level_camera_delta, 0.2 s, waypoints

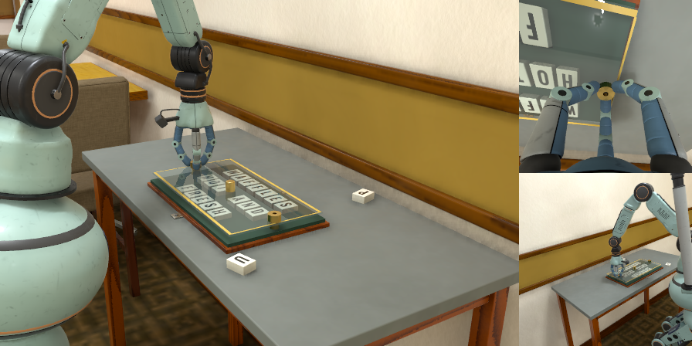R -152 449 1327, 0 100 0, -18 0 98, 21, tips 0 -18 147, 16 10 146, -16 9 147. Base. Camera 498, 0 34 94, 100 0 0

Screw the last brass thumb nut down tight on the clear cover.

R500499500500559500485t500511495i489494494m511493494 B500500500
